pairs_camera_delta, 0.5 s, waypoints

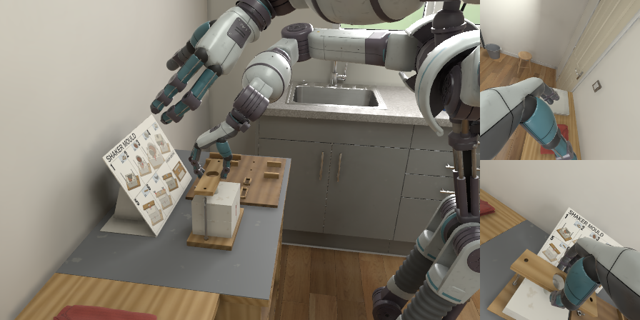R -87 39 1342, 0 91 41, -99 -7 15, 50, tips 22 22 153, 29 92 155, 6 92 155. L -118 -128 727, -76 48 43, 0 -66 75, 119, tips 21 14 152, 30 -130 154, 6 -130 154. Base. Camera 787, 1 -91 -41

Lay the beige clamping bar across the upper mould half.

R: position x=+0 y=+8 z=+5 rotation rx=-0.3 ry=+0.3 rz=+0.4 grip=-14 thumb thumb_x=+1 thumb_y=+27 thumb_z=-6 index index_x=+0 index_y=-17 index_z=-3 middle middle_x=+0 middle_y=-9 middle_z=-2 | L: position x=+1 y=-2 z=+1 rotation rx=+0.0 ry=+0.0 rz=+0.1 | base forward=+0 left=+0 turn_left=+0.0
